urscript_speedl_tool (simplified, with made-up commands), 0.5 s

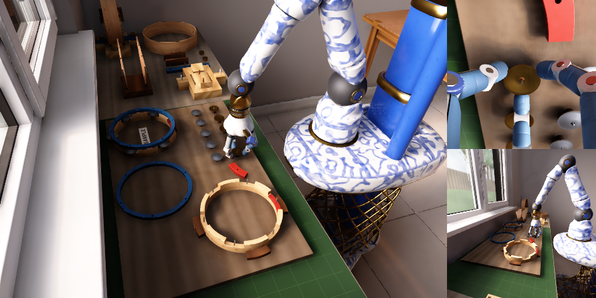R 55 718 797, 0 100 0, -99 0 16, 34, tips 0 -24 147, 22 13 147, -21 13 147. Base. Camera 758, 1 67 75, 100 -1 0

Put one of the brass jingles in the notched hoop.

speedl(in_tool([0.042, -0.019, -0.097, 0.00, 0.00, -0.09]), a=5)
rq_move(223)
set_thumb([0.000, 0.000, 0.000])
set_index([-0.002, -0.002, -0.001])
set_middle([0.003, -0.002, -0.001])
set_base([0.000, 0.000, 0.000])
